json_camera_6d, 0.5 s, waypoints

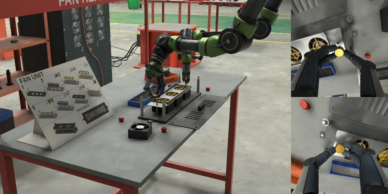R 215 -99 1989, 1 95 32, -14 32 -94, 14, tips 0 -17 144, 12 17 147, -12 13 145. L 40 -10 1702, 1 95 32, -74 22 -63, 15, tips 0 17 144, 12 -15 145, -12 -13 145. Base. Camera 647, -1 -95 -32
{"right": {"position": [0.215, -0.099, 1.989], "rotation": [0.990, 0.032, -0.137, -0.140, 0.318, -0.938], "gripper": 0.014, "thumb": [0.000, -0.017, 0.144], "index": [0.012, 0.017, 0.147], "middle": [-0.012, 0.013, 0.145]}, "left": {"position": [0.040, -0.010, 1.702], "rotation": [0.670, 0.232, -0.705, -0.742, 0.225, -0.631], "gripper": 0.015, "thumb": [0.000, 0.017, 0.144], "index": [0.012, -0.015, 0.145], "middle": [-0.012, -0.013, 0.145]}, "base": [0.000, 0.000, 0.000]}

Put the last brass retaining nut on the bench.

{"right": {"position": [0.234, -0.141, 2.003], "rotation": [0.990, 0.033, -0.137, -0.140, 0.319, -0.937], "gripper": 0.000, "thumb": [0.000, -0.001, 0.137], "index": [0.012, 0.001, 0.140], "middle": [-0.012, 0.002, 0.140]}, "left": {"position": [0.021, -0.044, 1.670], "rotation": [0.571, 0.258, -0.779, -0.821, 0.195, -0.537], "gripper": 0.000, "thumb": [0.000, -0.003, 0.136], "index": [0.012, 0.005, 0.136], "middle": [-0.012, 0.002, 0.137]}, "base": [0.000, 0.000, 0.000]}
